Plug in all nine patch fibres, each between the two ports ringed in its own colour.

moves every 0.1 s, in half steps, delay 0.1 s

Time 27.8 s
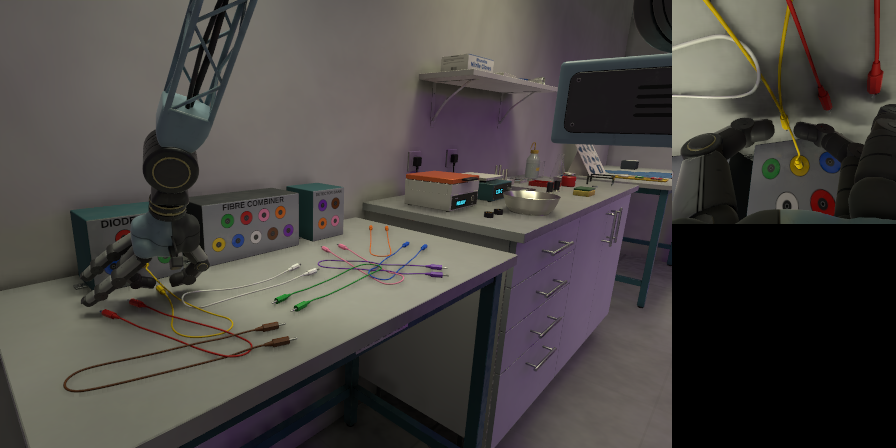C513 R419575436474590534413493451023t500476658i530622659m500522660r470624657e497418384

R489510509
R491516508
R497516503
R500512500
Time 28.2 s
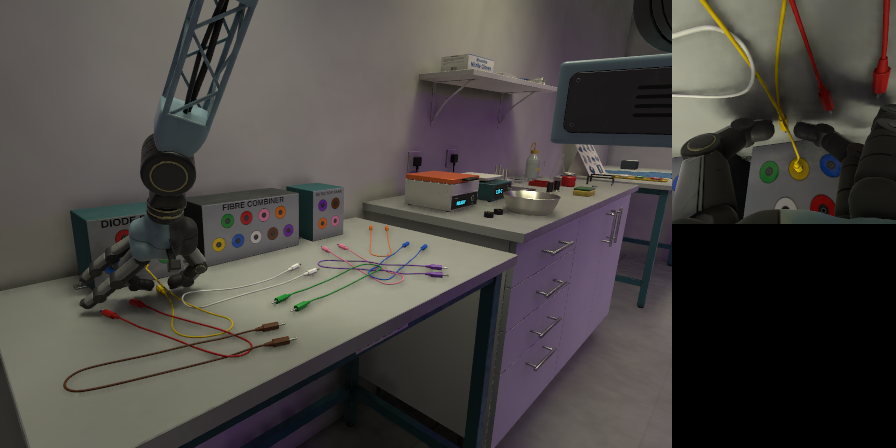C513 R417576437474590534413493451023t500476658i530622659m500522660r470624657e496420385

R502508499
hold
R500502500
Ri500503497
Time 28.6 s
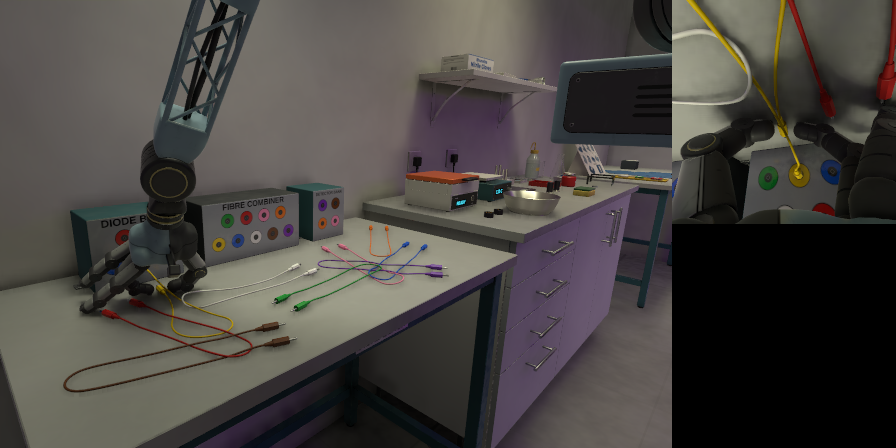C513 R417579437474590534413493451023t500476658i530622659m500522660r470624657e496422385

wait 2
Rt500503500m500497500
R501502502499500498500t500504500m500495500
hold
Rt500504500m500495500
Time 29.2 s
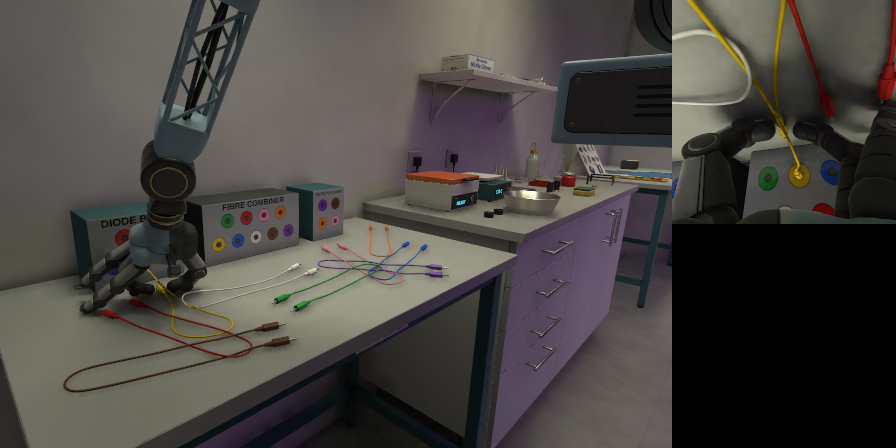C513 R417579437474590534413493451020t500477658i530622659m500521660r470624657e496422386

Rm500495500
Rt500503500m500495500
Rt500503500m500495500
Rt500503500m500495500
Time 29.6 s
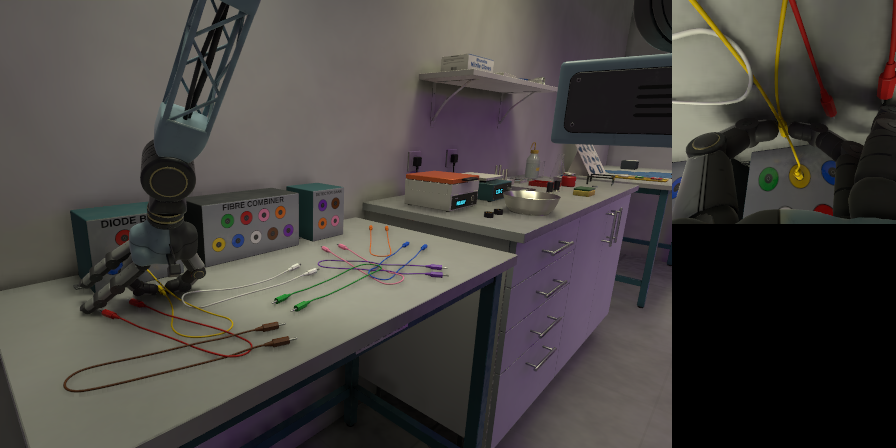C513 R417579438474591533413493451009t500481657i530622659m500514660r470624657e496422387

Rt500499500m500499500
Rt500506496i500500499m500488492r500498502
Rt500514491i500497502m500476483r500495504
Rt500518488i500494505m500471478r500493506
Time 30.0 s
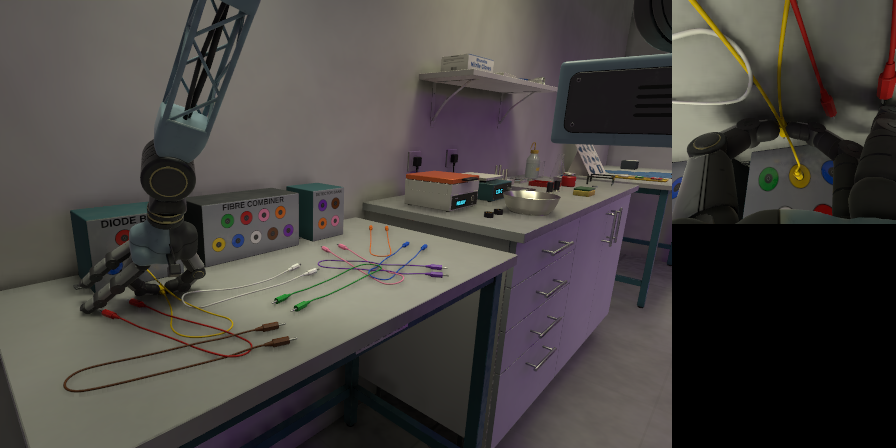C513 R417579437474591533413493451005t500483657i530622659m500512660r470624657e496422387

Rt500519488i500492506r500492506
Rt500521486i500492507m500470477r500492506
Rt500522486i500491507m500469477r500492506
R503502503t500523485i500492506m500468476r500492505
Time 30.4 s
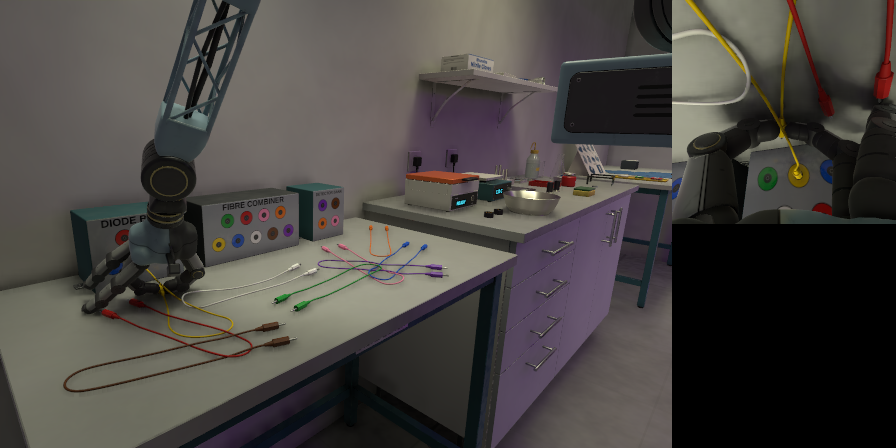C513 R417578437473591533413492451004t500483658i530617663m500511659r470616663e496421387

Ri500491506r500492505
R503500500t500522484i500491507m500467474r500492505
R510488502r500493504
R518474503r500493504
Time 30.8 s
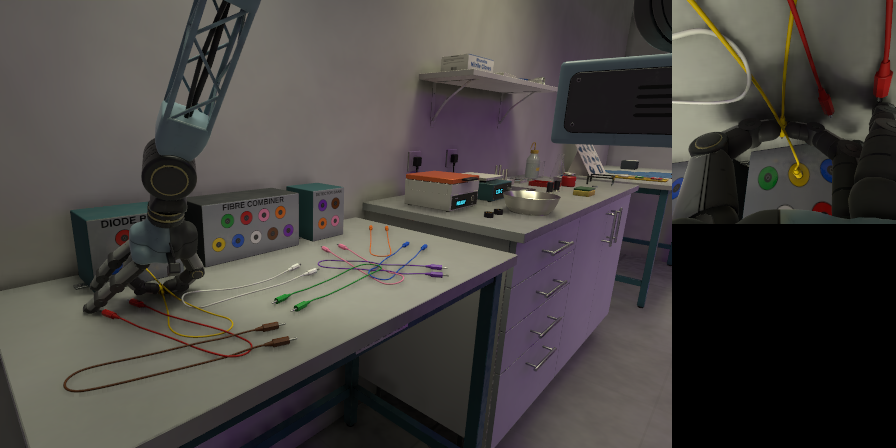C513 R417578437473591532413492451004t500484659i530616664m500511660r470608669e496421387

R538464507498498504500i500493505r500493504
R559460512493496514500t500521486i500496503m500469477r500493504
R573466526486492523500t500518489i500496502m500473482r500492504
R574474533480490528500t500515491m500476485r500492504e527442564
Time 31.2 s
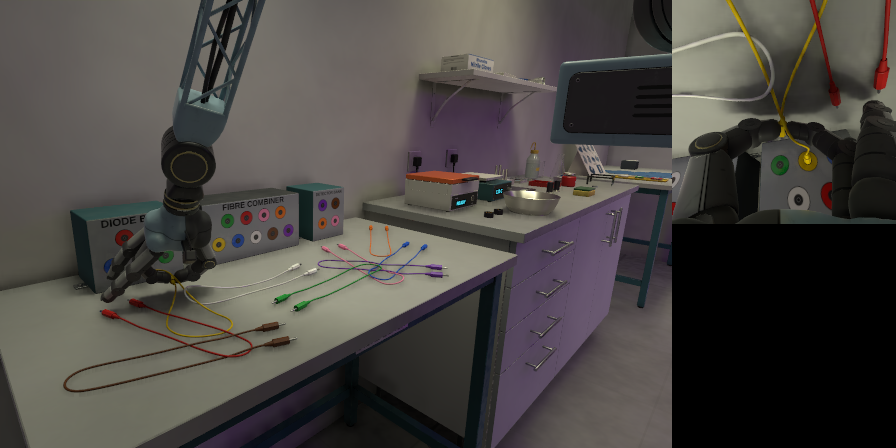C513 R424572439469590531414487450004t500484659i530608670m500511660r470599674e499412385

R572480543477488531500t500513492m500479487e528456595
R567482545477486534500t500515490i500504497m500476484r500498501e525474604
R564484548474486534500t500518488i500507496m500473481r500501499e520494608
R555490550471486534500t500520487i500508495m500470478r500502499e515516604
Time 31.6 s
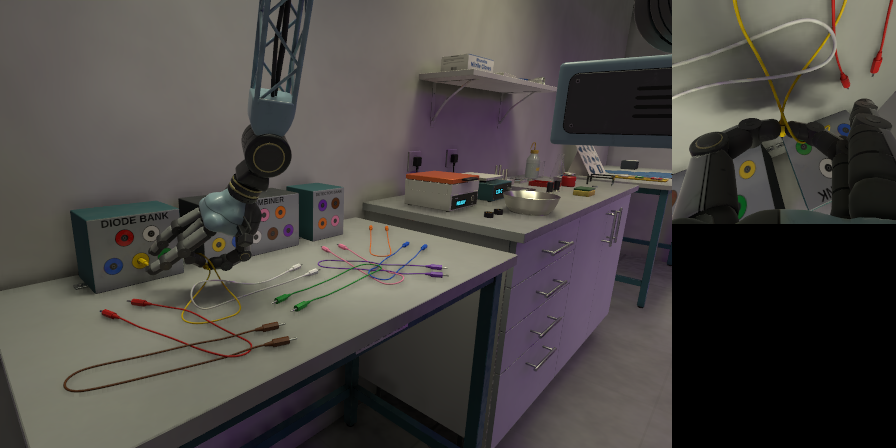C513 R439567446448584514424462447004t500484659i530599675m500511661r470591678e504403400

R548494554471486534500t500522485m500467475r500502499e509538601
R539498556469484535500t500524483m500465472r500502499e513550611
R527500558469484535500m500464471
R519506561471486531500
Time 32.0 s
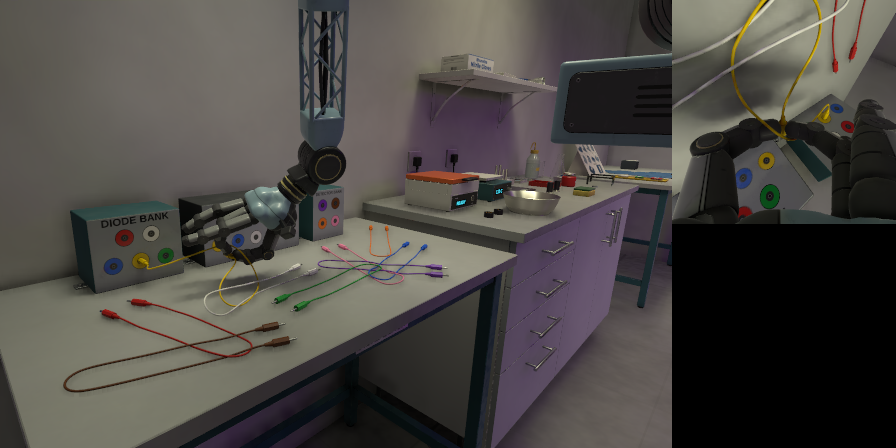C513 R448564455429570493442435451003t500484659i530604673m500511662r470593677e507408420

R504510553480490520500
R492512536488494511500
R487512522
R492510515
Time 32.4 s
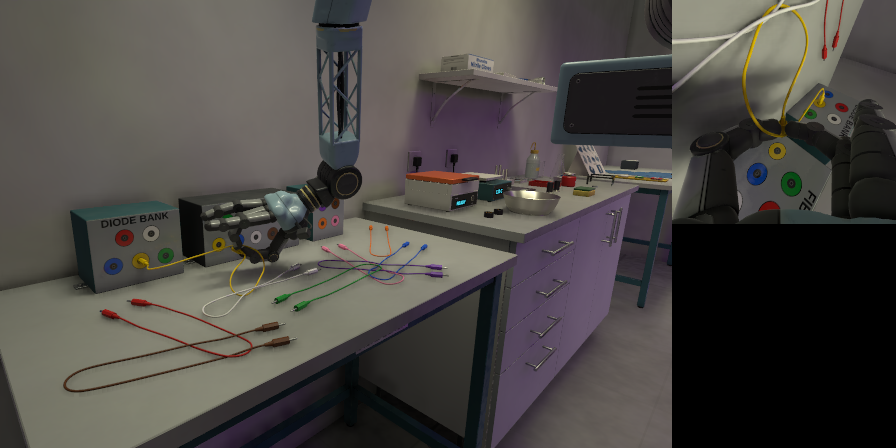C513 R449566465420556478456421458003t500484660i530603673m500511662r470594676e511419440

R495504510
Rt500521485i500503498m500468476r500498501
Rt500518488i500501500m500472481r500493503
Rt500515490m500477485
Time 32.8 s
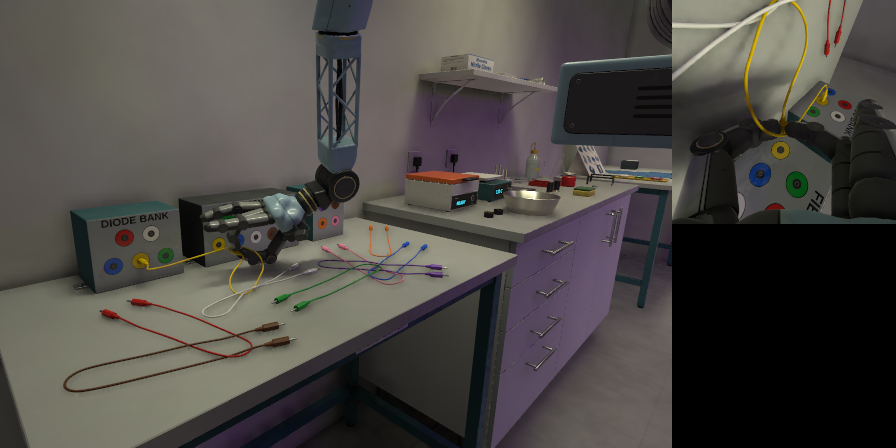C513 R448567467420556477456420458003t500484660i530603673m500511662r470594676e511421441

Rt500513491i500502499m500480487r500497501
Ri500509493r500516493
Rt500513492i500514490r500521489
Ri500513490r500521489
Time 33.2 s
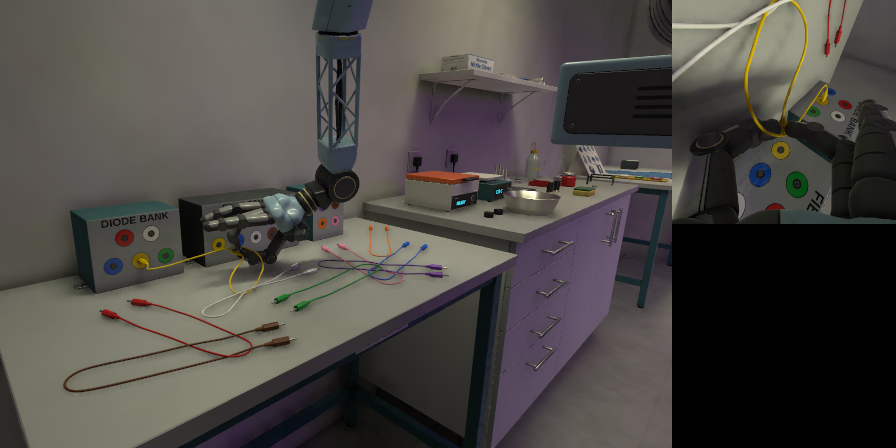C513 R448567467420556478456420458003t500484660i530605672m500511662r470591678e511421441

Ri500516487r500520487
Ri500512490r500517487
Rr500514489
hold
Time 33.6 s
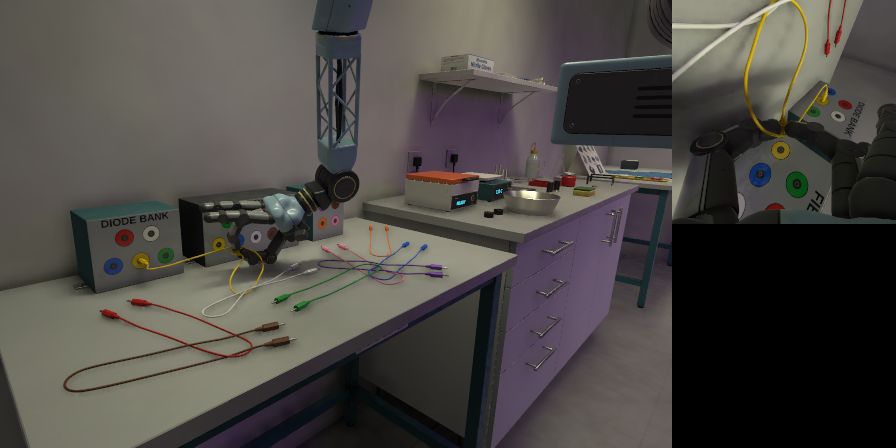C513 R448567467420556478456420458003t500484660i530623658m500511662r470619662e511421441

Rr500506494
hold
hold
R492500509494496502500
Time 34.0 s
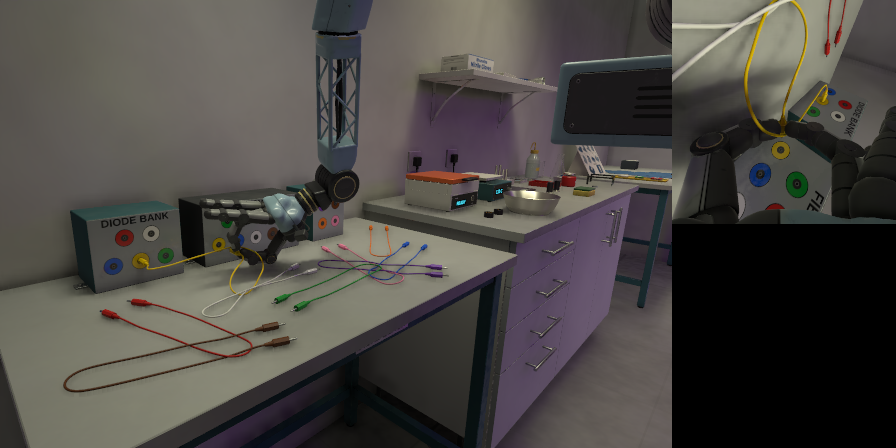C513 R448567467420556478456420458003t500484660i530627655m500511662r470624658e511421441

R485500519488492505500
R481502527487490506500
R478500527488492505500
R479500521
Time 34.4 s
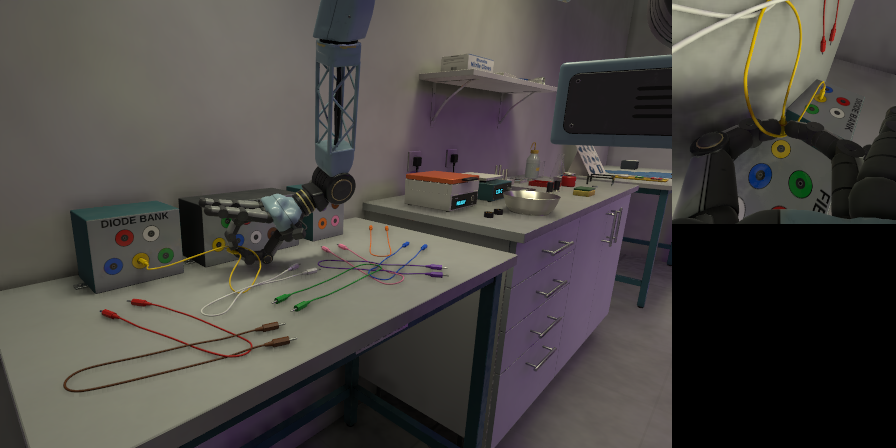C513 R445567470420552471460417462003t500484660i530627655m500511662r470622659e513425446

R482498519498498501500
R486498515
R488500513
R491500511
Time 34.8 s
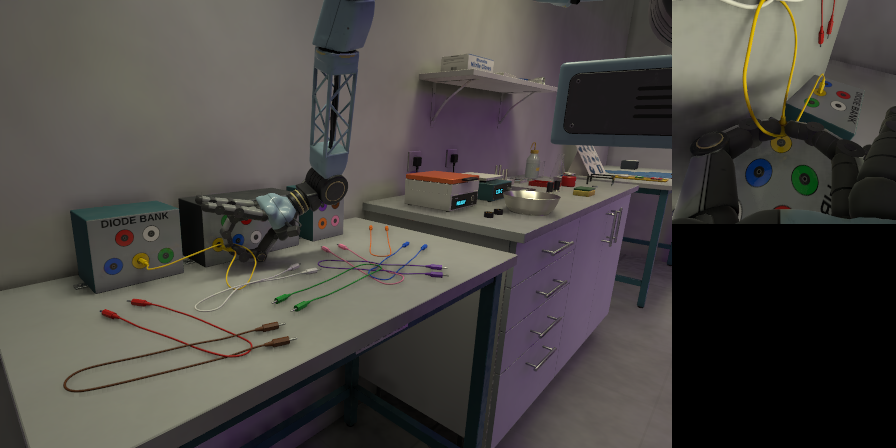C513 R441567474420550467462415463003t500484660i530627655m500511662r470622659e513428449

R492500509
R495500507
hold
R500500500
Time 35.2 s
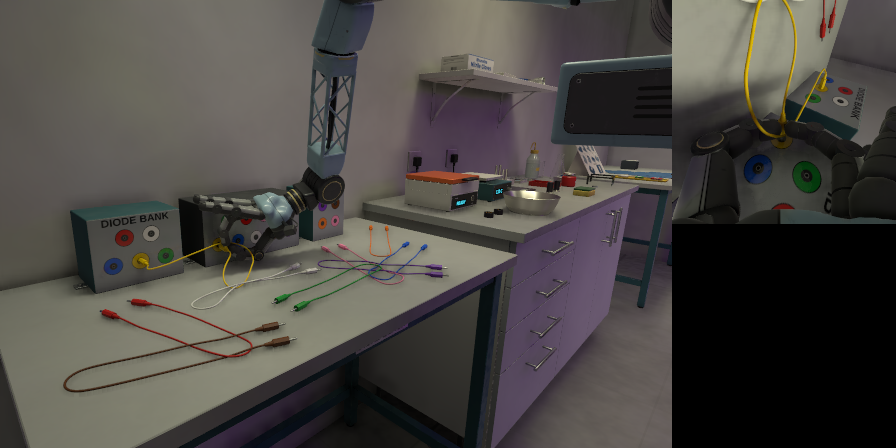C513 R440567476420550467462415463003t500485660i530627655m500511662r470622659e513429449

hold
hold
R505500496
R508502491
R509502489
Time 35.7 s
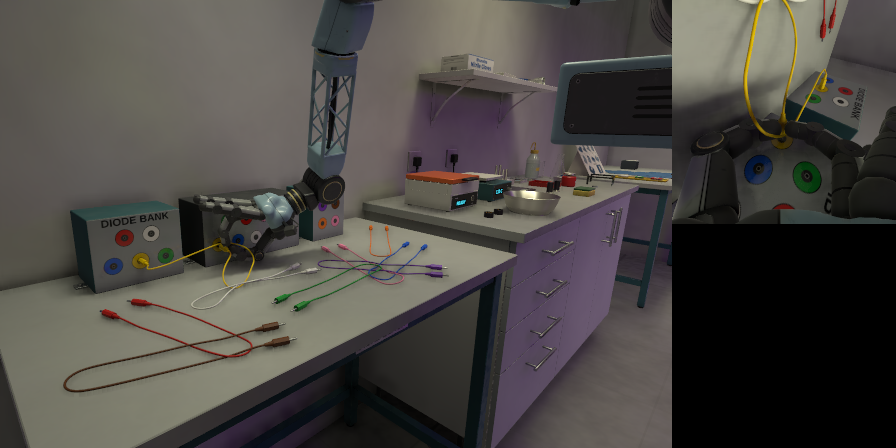C513 R440567476420550468462415463003t500485660i530627655m500511662r470622659e513429449

R509500489
R511498491
R511500491
R506500495
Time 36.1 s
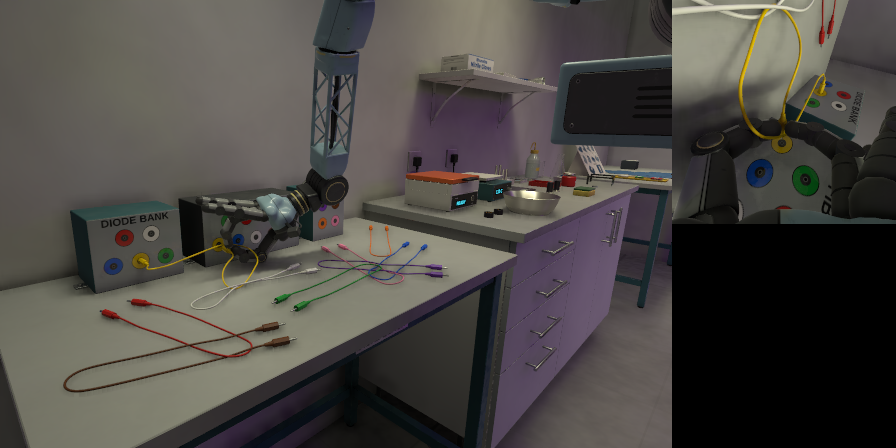C513 R442567474420550468462415463003t500484660i530627655m500511662r470622659e513428449

hold
hold
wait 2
R500496503503494492500
R497492505504488483500
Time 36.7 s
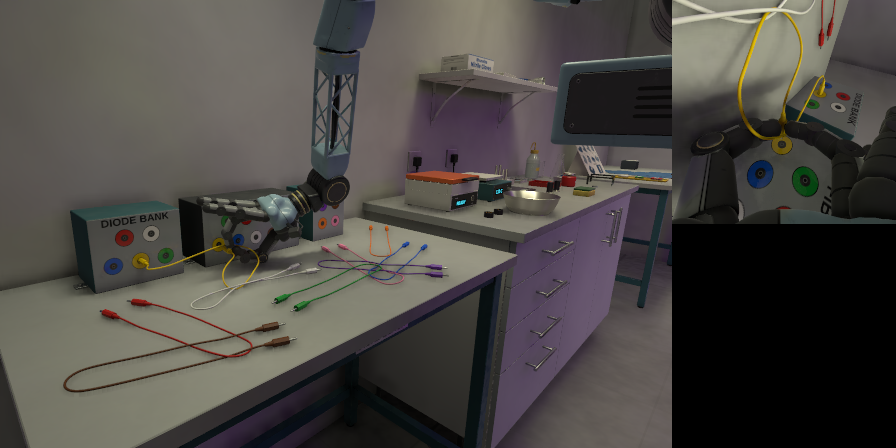C513 R443567473420550468462415463003t500484660i530627655m500511662r470622659e513428449

R494490508502490485500
R494496508502494490500
R492500509
R492500509
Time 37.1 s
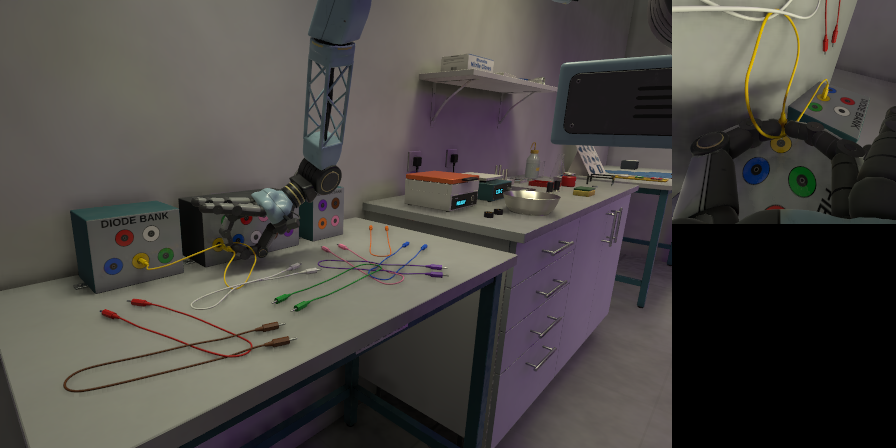C513 R442567474427558464457420459003t500484660i530627655m500511662r470622659e512426446

R491500511
R491498511
hold
R498500501
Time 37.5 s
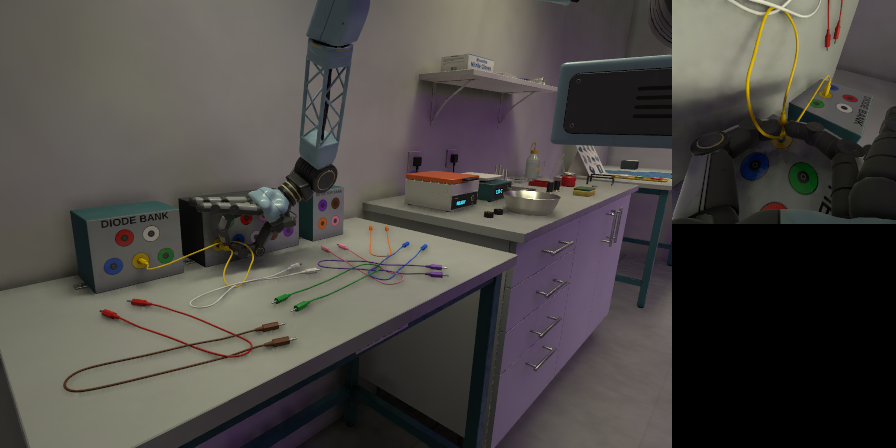C513 R440567477427558464457420458003t500484660i530627655m500511662r470622659e512427446

hold
hold
R500500500498504504500
R500500500498508510500
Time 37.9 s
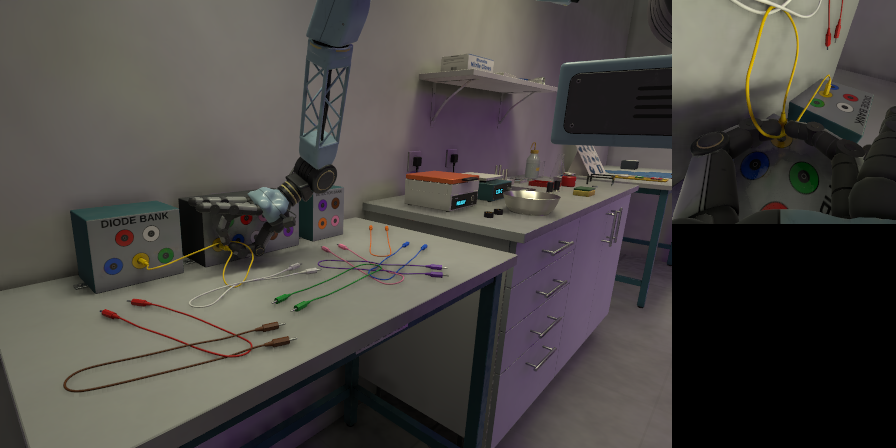C513 R440567477427558464457420458003t500484660i530627655m500511662r470622659e512427446

R500500500498512513500
R498500501499510511500
R498500504501506507500
R497500505
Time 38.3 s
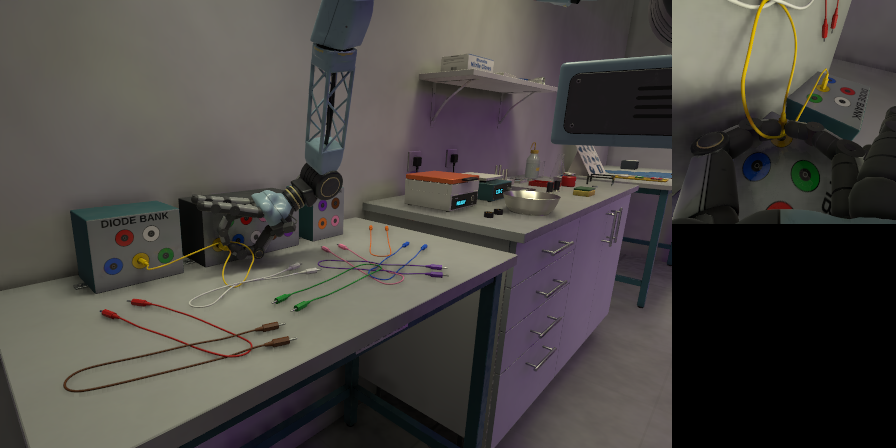C513 R440567477421552468460417462003t500484660i530627655m500511662r470622659e513428449

R495500507
R494500508
hold
hold
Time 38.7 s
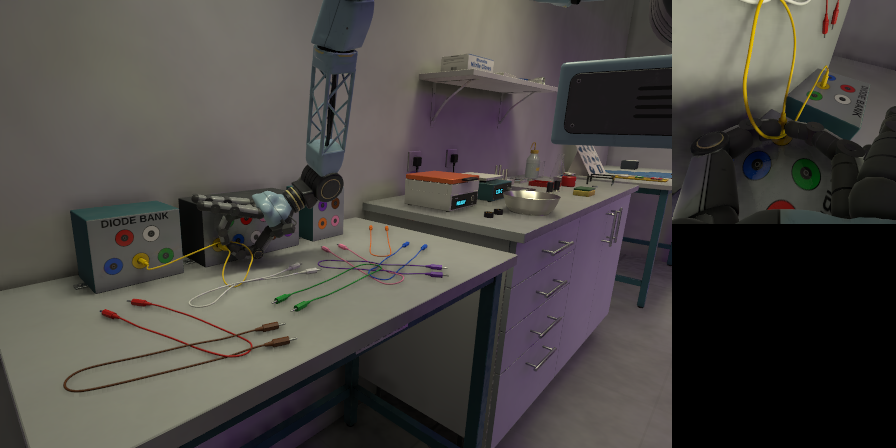C513 R439567477420552469461416462003t500484660i530627655m500511662r470622659e514428449

R497498505
hold
R495498507
R494500505
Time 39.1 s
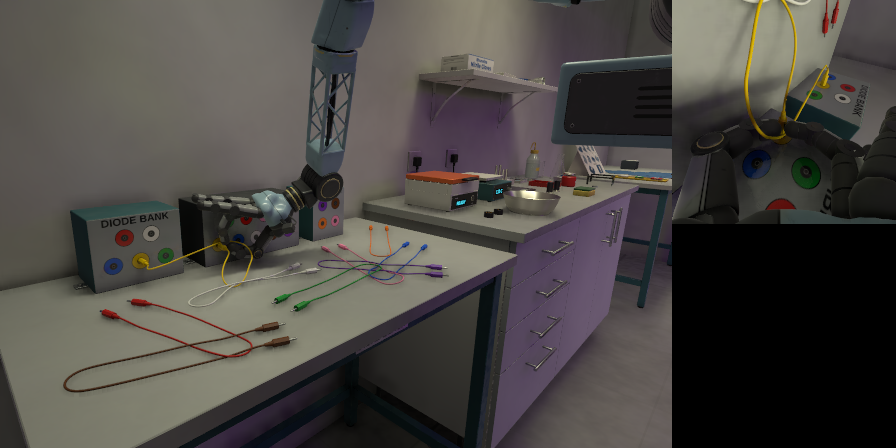C513 R439566478420552469461416462000t500486659i530627655m500506659r470622659e514428449

Rr500505495
Rr500507493
hold
Rr500507493
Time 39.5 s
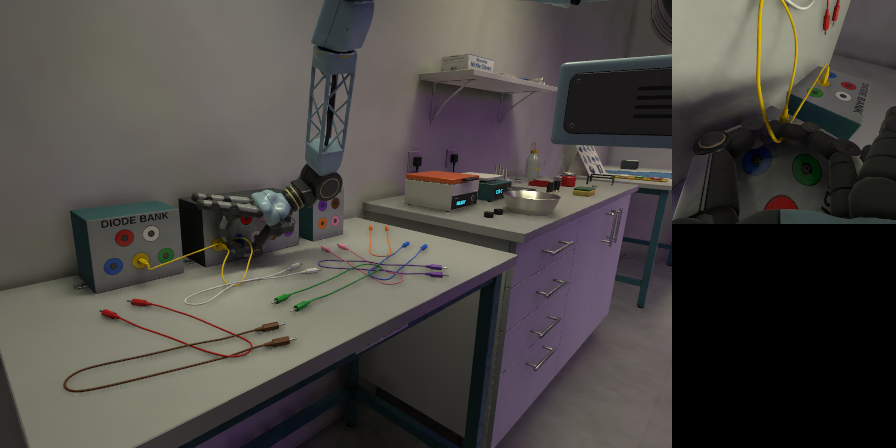C513 R439566479420552469461416462000t500487658i530627655m500505658r470623659e514429449

Rr500506494
Rr500503497
Rt500506497i500498502m500490494r500500499
R502500499t500497500m500509502r500499501
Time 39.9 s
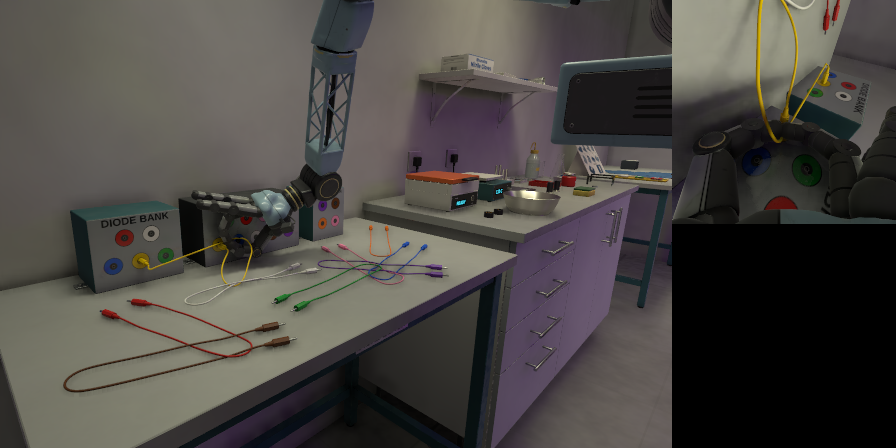C513 R438566479420552469461416462000t500487658i530627655m500505658r470627655e514429449

R505500496t500493500m500515503
R508500491t500491500m500518503r500503497
R512498487t500493500m500510501r500502498
R515496481501500502500t500497500m500502500
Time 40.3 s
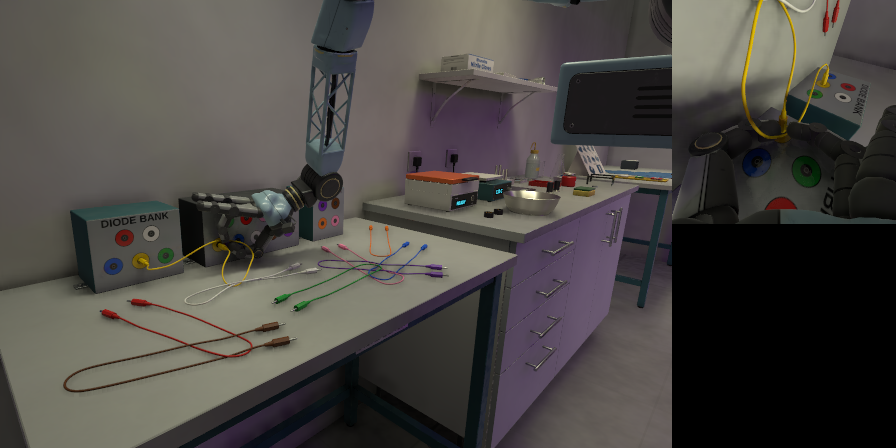C513 R439567478420552469461416462010t500483658i530625657m500517660r470624658e514428449

R517496477m500497499r500502498e494490487
R516500476503504500500t500501500m500497500e493486483
R511502477504506499500
R507504481506508500500
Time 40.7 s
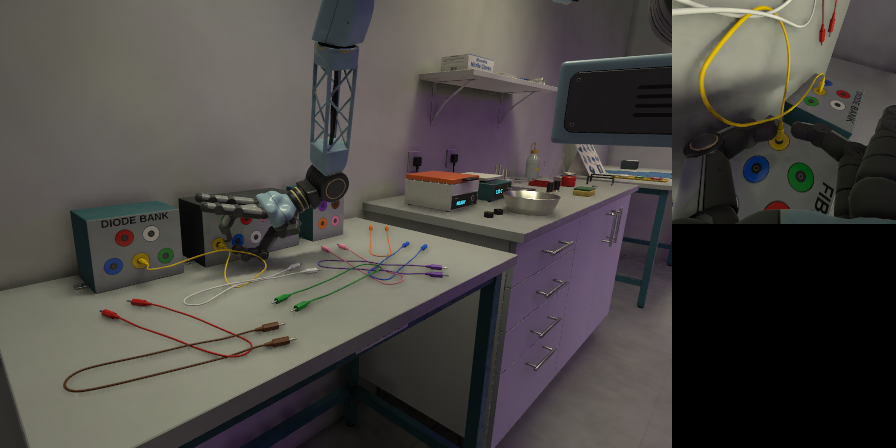C513 R442566474420551470461416461016t500479657i530625657m500519660r470623659e513426447

R502506485506508500500
R499506490503506500500
hold
hold
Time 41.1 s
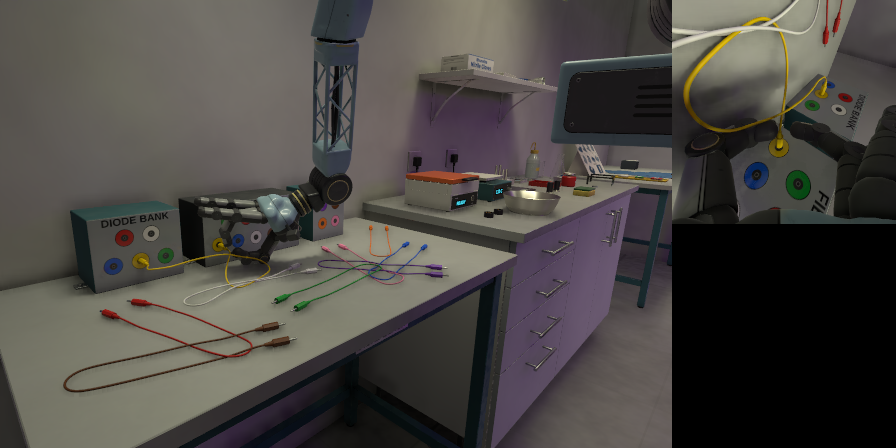C513 R443567470418552477459418461014t500480658i530625657m500518660r470623659e512424444

Rt500499500r500502498
R503502503t500503500m500496500
R504504507t500504500m500495500
R501502510m500495500
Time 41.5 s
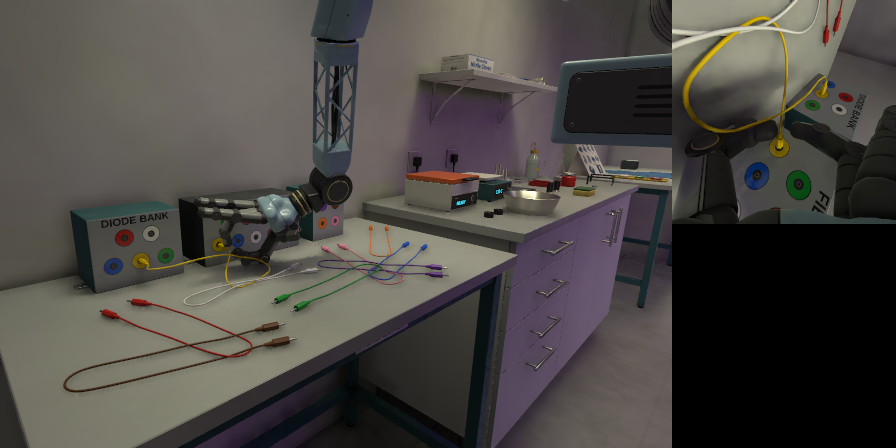C513 R443567470418552477459418461013t500480658i530625657m500517660r470623659e512424444

R495500510t500504500m500495500
R489500512t500504500m500495500
R486500515m500495500
R485498516t500504500m500496500
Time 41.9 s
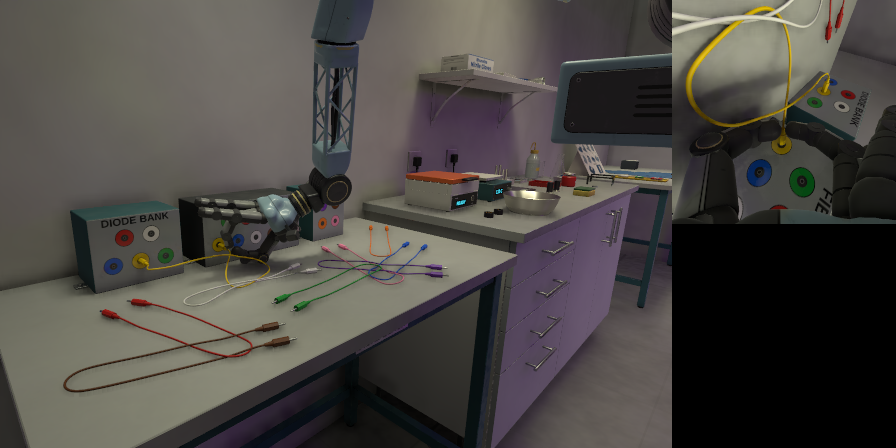C513 R442568473418552477459418461003t500485658i530625657m500511660r470622659e512425445

R486498512t500504500
R491498508t500503498m500494496r500502498
Rt500510493i500496503m500481487r500499501
Rt500517487i500493506m500470476r500495504
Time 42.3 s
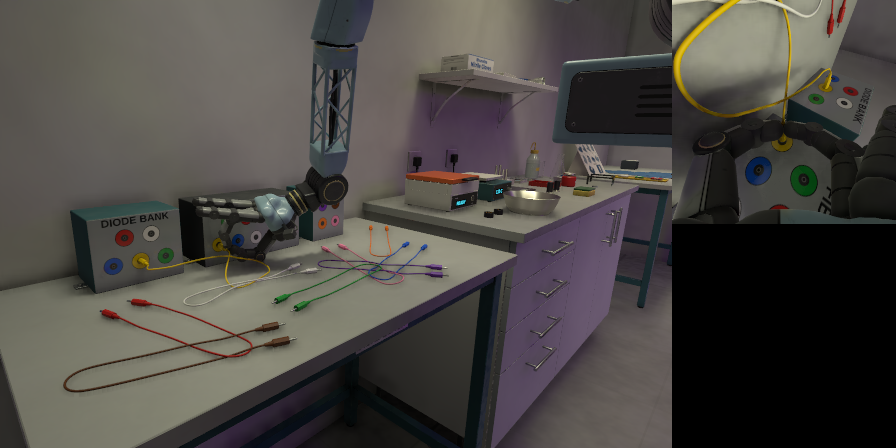C513 R441568474418553477458418461000t500487658i530625657m500509661r470622659e512426446

Rt500520486i500492507m500467473r500492506
Rt500515490i500496504m500474481r500494505
R494500502501502502500t500506497i500501499m500491495r500502499
R497502500503504503500t500500499i500504496m500501500r500505496
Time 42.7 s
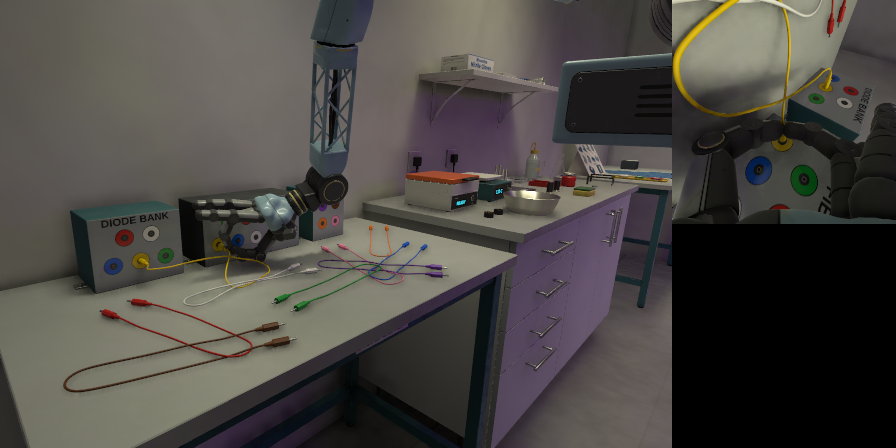C513 R441568474418553477458418461000t500487658i530618663m500508660r470615665e512426446

Rt500499499i500505496m500502500r500505496
R497502500501502502500
R499500498t500498500i500505496m500502500
R500498497t500495501m500504501
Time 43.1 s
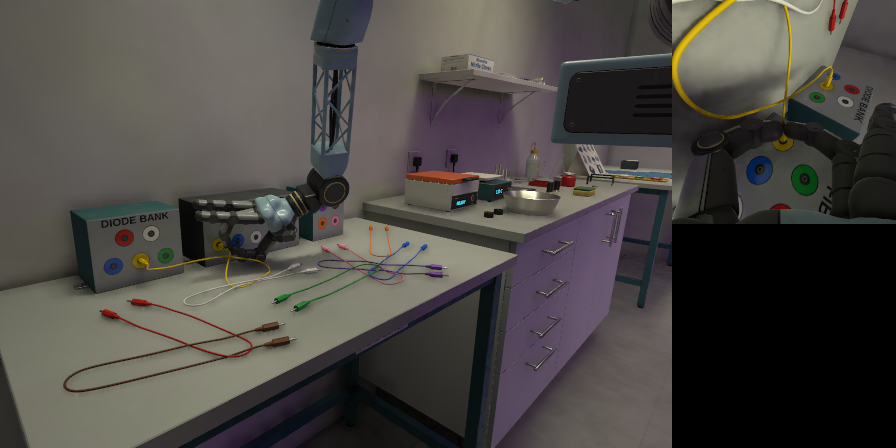C513 R441568475417552479459418461000t500487657i530619662m500510660r470619662e512426446

R506498492499498498500t500492501i500502498m500507500r500502498
R512500487497496497500t500494501i500502498r500503498
R515500484499496498500t500498501i500502498r500503497
R514500485i500504496
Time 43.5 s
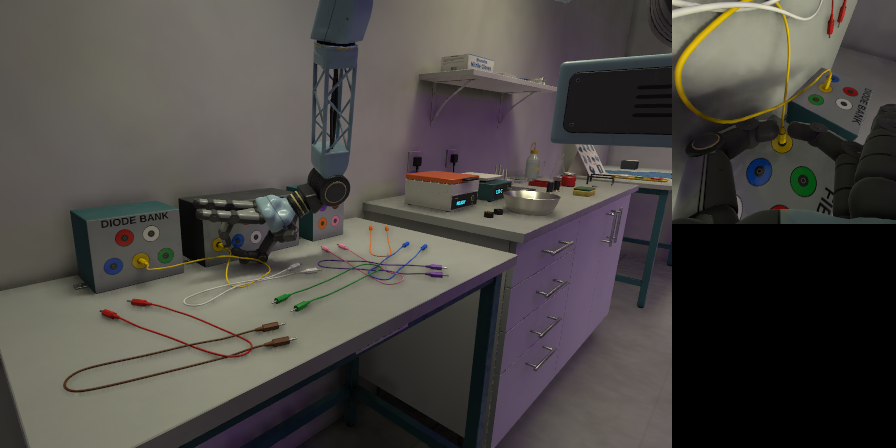C513 R442568473418552478458418461011t500481658i530621660m500515660r470621661e512425445

R508500491t500501500r500503497
Ri500505496
R500500500
hold
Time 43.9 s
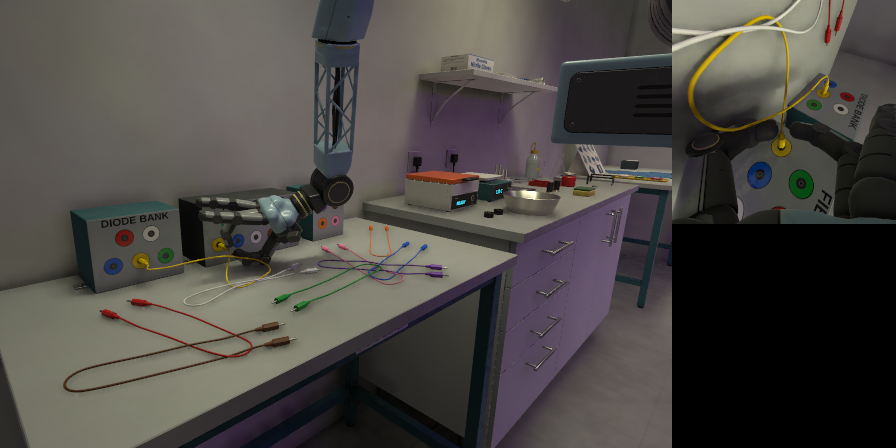C513 R444568471418552477459418461013t500481658i530621660m500517660r470624657e512424445

Ri500501499
hold
Rt500502500m500498500
Rt500505500m500495500
hold
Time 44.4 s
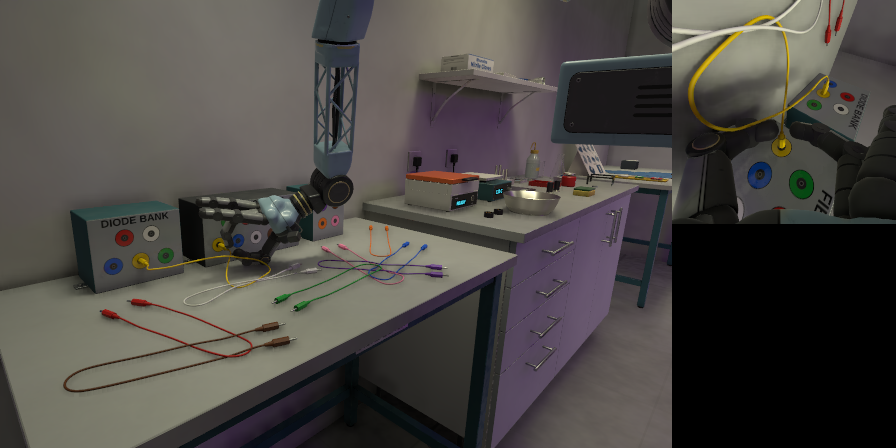C513 R444568471418552477459418461011t500482658i530625657m500516660r470625657e512424445

Rt500504500m500495500
Rt500504500m500495500
Rm500495500
Rt500504500m500495500
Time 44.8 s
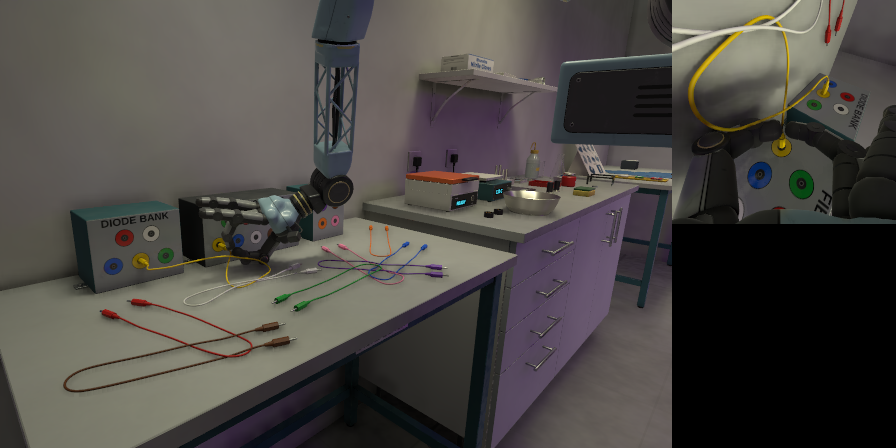C513 R444568471418552477459418461001t500486658i530625657m500510660r470625657e512424445

Rt500504500
Rt500503498i500499501m500495497r500499501
R494500505t500510493i500495504m500483489r500494505
R489500512t500517488i500493506m500472479r500493506
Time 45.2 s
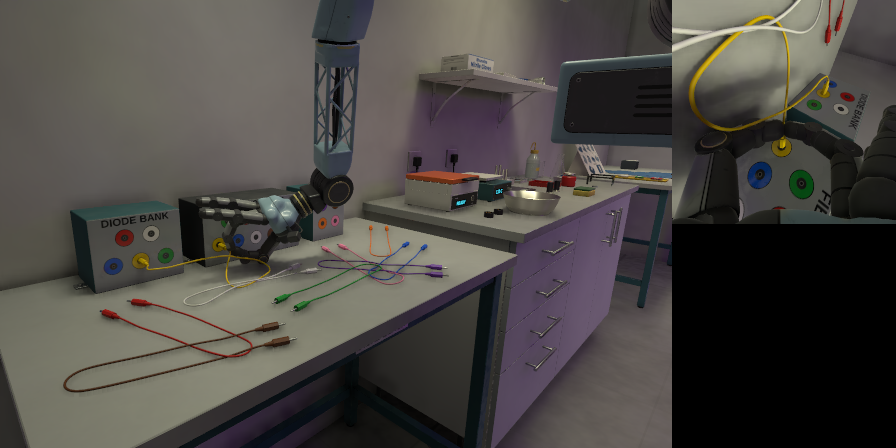C513 R444568471418552477459418461000t500489658i530624657m500508660r470624657e512424445

R485500516t500520485i500493506m500468474r500492506
R483498520i500492506r500492506
R482496521t500521485i500492506r500492506
R483496520t500520486i500492506m500469475r500492505
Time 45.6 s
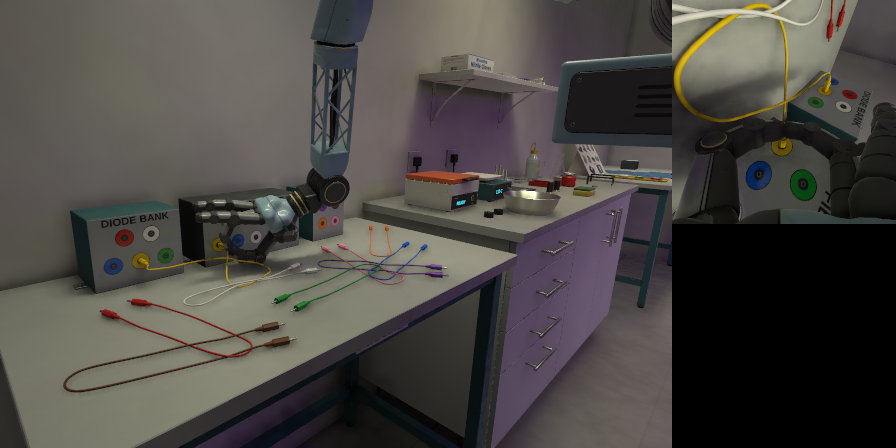C513 R442568473418552477458418461000t500489657i530617663m500507660r470616664e512426445

R486496518t500518487i500492505m500471478r500492505
Rt500516489i500492505m500474481r500492505
Rt500514491i500496502m500477484r500493504
Rt500512492i500497502m500480486
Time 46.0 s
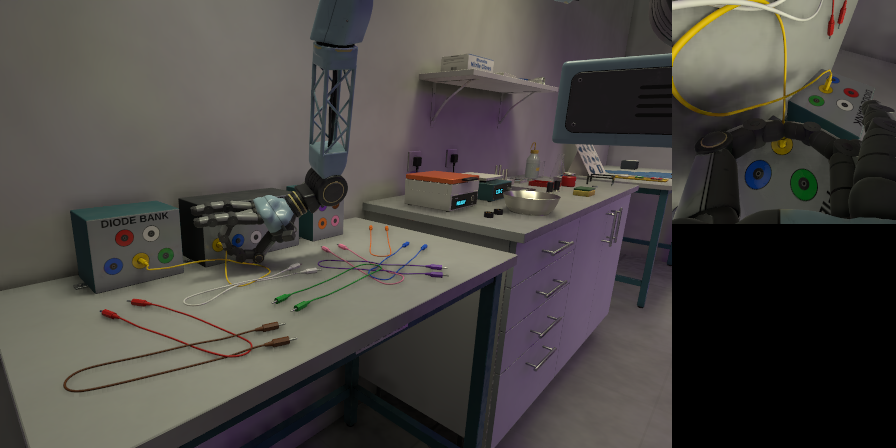C513 R440568473418553477458418461000t500489658i530606671m500507660r470606671e512426446

Rt500510494i500499500m500483490r500499500
R488494516t500508495i500501499m500487492r500504498
R486494518t500506497i500504497m500490495r500507496
Rt500503498i500507496m500494497r500508496
Ri500508495r500508495
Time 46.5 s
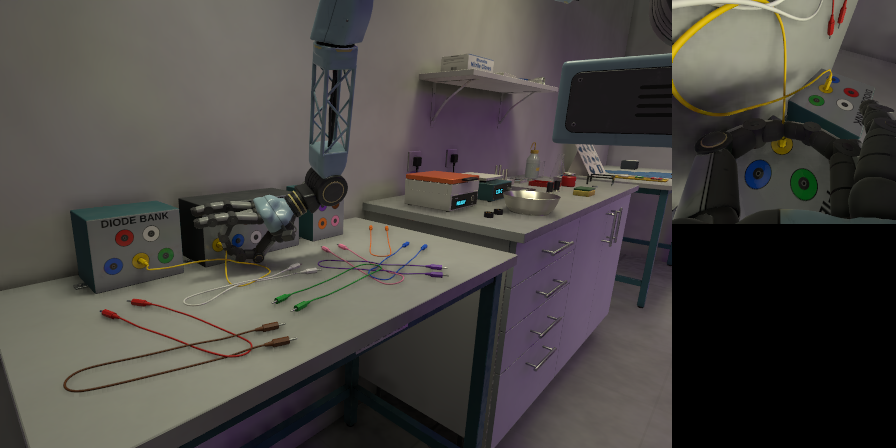C513 R440568474418553477458418461000t500489658i530606671m500507660r470606670e512426446

Ri500508495r500507495
hold
Ri500504497r500504497
R491496514t500503499i500503498m500496498r500503498
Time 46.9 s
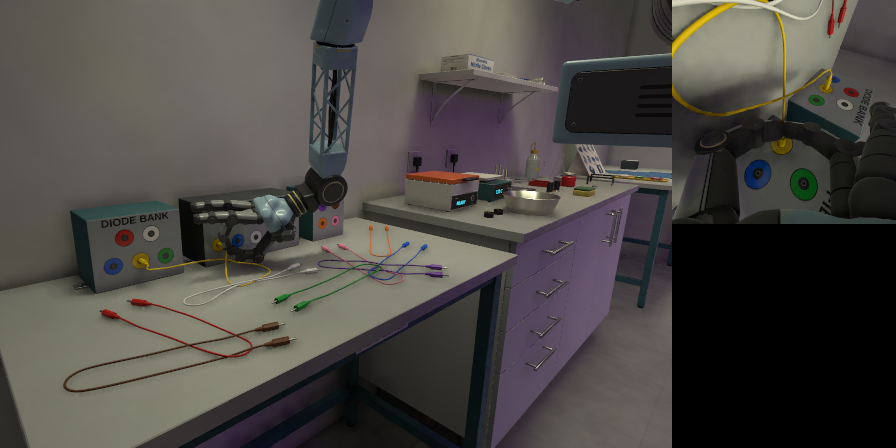C513 R440568474418553477458418461000t500489658i530615665m500507660r470614665e512426446

R495500504t500497499i500505496m500503499r500505496
R500500500t500490501i500507494m500511500r500507494
R505496503t500487502i500506495m500515501r500508494
R515490505t500488501i500505496m500514501
